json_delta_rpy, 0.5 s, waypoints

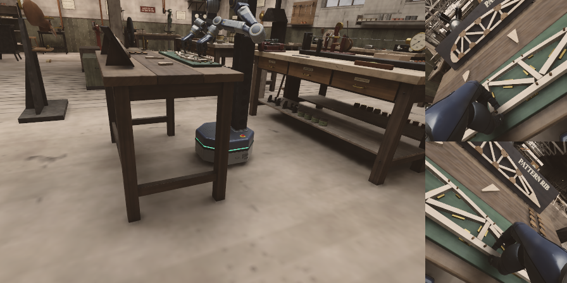R 319 -149 905, 0 0 -100, 100 0 0, 2, tips 15 34 124, 17 57 126, 6 45 62, -11 43 56, -22 42 51. L 318 171 905, 0 0 -100, -100 1 0, 2, tips 15 -34 124, 16 -57 126, 7 -45 63, -10 -43 56, -22 -41 51. Base. Camera 1001 1885 1067, -39 -83 -40, -91 41 5

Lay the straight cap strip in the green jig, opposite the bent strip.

{"right": {"position": {"x": 4.8, "y": 0.2, "z": -9.9}, "rotation": {"roll": 0.1, "pitch": -0.1, "yaw": 0.6}, "grip": 0.00, "thumb": {"thumb_x": 3.1, "thumb_y": 20.9, "thumb_z": -7.8}, "index": {"index_x": 3.1, "index_y": -21.1, "index_z": -9.0}, "middle": {"middle_x": 0.0, "middle_y": 0.0, "middle_z": -0.1}, "ring": {"ring_x": 0.7, "ring_y": -0.6, "ring_z": -0.1}, "little": {"little_x": 0.4, "little_y": 0.0, "little_z": -0.1}}, "left": {"position": {"x": 5.3, "y": 0.5, "z": -10.1}, "rotation": {"roll": 0.0, "pitch": 0.0, "yaw": 0.4}, "grip": 0.00, "thumb": {"thumb_x": 4.2, "thumb_y": -20.9, "thumb_z": -7.9}, "index": {"index_x": 4.0, "index_y": 21.3, "index_z": -9.6}, "middle": {"middle_x": 0.0, "middle_y": 0.5, "middle_z": 0.3}, "ring": {"ring_x": -0.1, "ring_y": -0.3, "ring_z": -0.2}, "little": {"little_x": 0.7, "little_y": 1.0, "little_z": 0.9}}, "base": {"forward": 0.0, "left": 0.2, "turn_left": 0.0}}
